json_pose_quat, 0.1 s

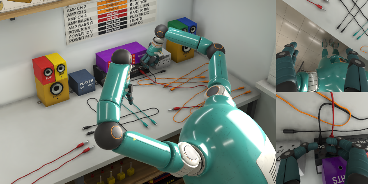R 561 -499 58, 27 3 -96, 44 88 15, 18, tips 0 -18 129, 12 18 130, -12 17 130. L 372 167 258, 0 0 -100, 0 -100 0, 126, tips 0 75 145, 12 -74 147, -12 -74 147. Base. Camera -244 1319 1231, 36 -75 -56, -90 -44 2
{"right": {"position": [0.561, -0.499, 0.058], "rotation": [0.128, 0.237, 0.962, 0.046], "gripper": 0.018, "thumb": [0.000, -0.018, 0.129], "index": [0.012, 0.018, 0.130], "middle": [-0.012, 0.017, 0.130]}, "left": {"position": [0.372, 0.167, 0.258], "rotation": [0.000, 1.000, 0.000, 0.000], "gripper": 0.126, "thumb": [0.000, 0.075, 0.145], "index": [0.012, -0.074, 0.147], "middle": [-0.012, -0.074, 0.147]}, "base": [0.000, 0.000, 0.000]}

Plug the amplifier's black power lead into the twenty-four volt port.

{"right": {"position": [0.558, -0.501, 0.065], "rotation": [0.137, 0.229, 0.962, 0.057], "gripper": 0.050, "thumb": [0.000, -0.035, 0.133], "index": [0.012, 0.038, 0.137], "middle": [-0.012, 0.037, 0.137]}}
